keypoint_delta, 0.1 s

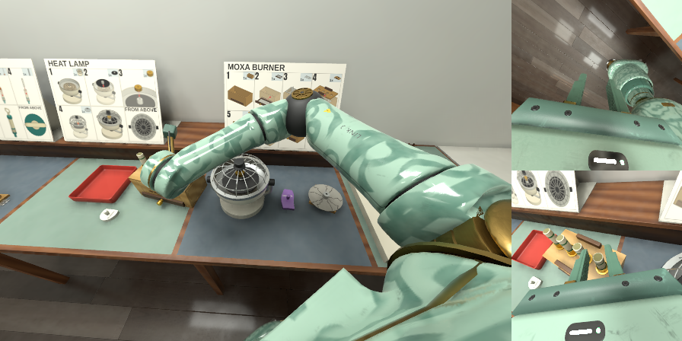R -235 345 388, -34 53 78, 92 0 40, 29. L -462 246 -27, -1 100 -1, 94 2 34, 38. Base. Head -32 45. Camera 505, 0 70 71, 100 0 0

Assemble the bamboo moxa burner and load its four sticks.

R501498499499499501499499501 L500500500 B500500500 E501500
